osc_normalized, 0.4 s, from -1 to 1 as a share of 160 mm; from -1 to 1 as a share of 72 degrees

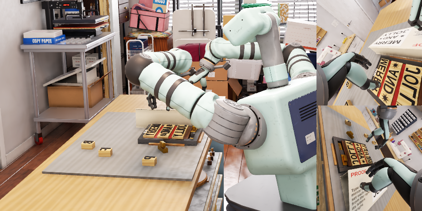R 550 -200 120, 0 -1 -100, 44 90 -1, 27, tips 13 19 104, 17 59 105, 3 59 105. L 574 -24 121, -2 2 -100, -100 -4 2, 49, tips 13 -8 104, 18 -70 105, 2 -70 105. Base. Camera -658 1323 617, 66 -71 -26, -74 -67 -3

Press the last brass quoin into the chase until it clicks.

[-0.202, 0.745, -0.113, 0.001, -0.002, -0.004, 0.33, 0.000, 0.000, 0.000, 0.000, 0.000, 0.000, 0.000, 0.000, 0.000, 0.488, 0.558, 0.003, -0.012, -0.005, -0.358, -0.32, 0.000, 0.000, 0.000, 0.000, 0.000, 0.000, 0.000, 0.000, 0.000, 0.000, 0.000, 0.000]
